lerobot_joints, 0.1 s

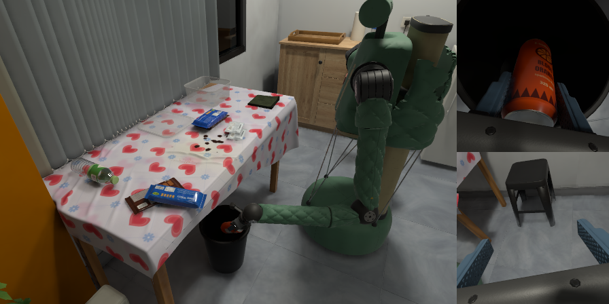R joints -41 11 103 116 -73 98 -53, -5 -778 789, 86 6 -50, 7 -100 0, 110. L joints -11 16 19 100 -136 70 -48, 593 489 335, 50 -28 -82, -50 -87 0, 56. Torso joints 462. Base. Camera 324 1451 1430, 24 -80 -54, -96 -27 -3
{"right_j1.pos": -40.9, "right_j2.pos": 10.9, "right_j3.pos": 103.2, "right_j4.pos": 115.9, "right_j5.pos": -73.3, "right_j6.pos": 97.9, "right_j7.pos": -52.9, "right_grip.pos": 100, "left_j1.pos": -10.6, "left_j2.pos": 16.4, "left_j3.pos": 19.0, "left_j4.pos": 100.1, "left_j5.pos": -135.9, "left_j6.pos": 70.4, "left_j7.pos": -48.3, "left_grip.pos": 51, "t1.pos": 462.4, "forward.pos": 0.0, "left.pos": 0.0, "turn_left.pos": 0.0}

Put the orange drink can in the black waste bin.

{"right_j1.pos": -40.9, "right_j2.pos": 10.9, "right_j3.pos": 103.2, "right_j4.pos": 115.9, "right_j5.pos": -73.3, "right_j6.pos": 97.9, "right_j7.pos": -52.9, "right_grip.pos": 100, "left_j1.pos": -6.7, "left_j2.pos": 16.1, "left_j3.pos": 14.8, "left_j4.pos": 94.2, "left_j5.pos": -142.3, "left_j6.pos": 70.8, "left_j7.pos": -46.1, "left_grip.pos": 48, "t1.pos": 462.6, "forward.pos": 0.0, "left.pos": 0.0, "turn_left.pos": 0.0}
